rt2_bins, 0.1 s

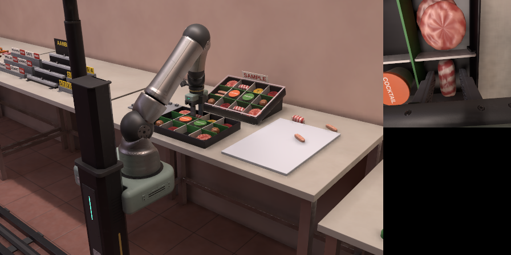R 525 171 22, 0 0 -100, 100 6 0, 40. Base. Camera -831 -1109 762, 66 64 -39, 69 -72 -3

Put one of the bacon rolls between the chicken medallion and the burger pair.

0 128 128 128 128 128 128 146 128 128 128
